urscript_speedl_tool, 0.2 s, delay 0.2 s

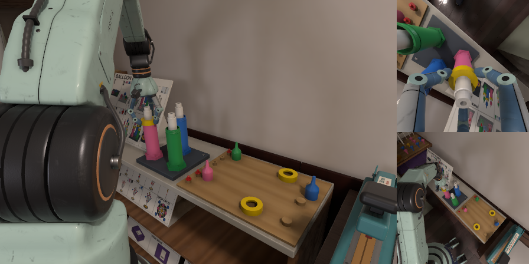R -189 283 793, 1 100 1, -83 0 55, 49, tips 0 -31 146, 28 16 146, -29 17 146. Base. Camera 448, -2 40 92, 100 5 0

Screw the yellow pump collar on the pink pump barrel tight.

speedl(in_tool([0.003, 0.003, 0.001, 0.02, 0.00, 2.05]), a=5)
rq_move(193)
set_thumb([0.000, -0.006, 0.000])
set_index([0.005, 0.001, 0.005])
set_middle([-0.007, 0.004, 0.005])
set_base([0.000, 0.000, 0.00])
